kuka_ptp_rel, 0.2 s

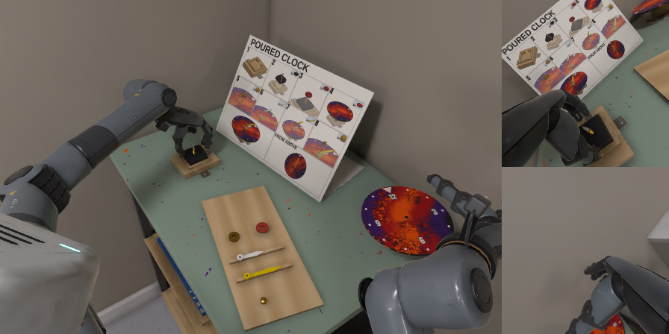R joints 36 24 -33 120 -5 -73 138, 636 -27 353, 67 73 -16, 70 -68 -21, 96, tips 17 -13 122, 29 106 123, 6 107 125, -18 107 121. L joints 13 67 1 69 80 -61 -25, 549 632 58, -1 -2 -100, -100 10 1, 57, tips 17 -9 124, 27 -83 125, 6 -83 124, -13 -42 57. Torso joints 680. Camera 129 -144 783, 46 57 -68, 77 -63 -1

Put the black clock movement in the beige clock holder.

R: PTP_REL {A1 0.10, A2 -0.07, A3 -0.06, A4 -0.21, A5 -0.02, A6 0.05, A7 0.02}
L: PTP_REL {A1 -0.62, A2 1.71, A3 1.18, A4 2.29, A5 -0.18, A6 -1.14, A7 1.75}
L: GRIP(73.6)
L: SET_thumb({thumb_x 0.0, thumb_y 7.6, thumb_z 0.0})
L: SET_index({index_x 1.2, index_y -9.6, index_z 0.0})
L: SET_middle({middle_x 0.0, middle_y -8.7, middle_z 0.0})
L: SET_ring({ring_x -0.2, ring_y 1.2, ring_z 5.6})
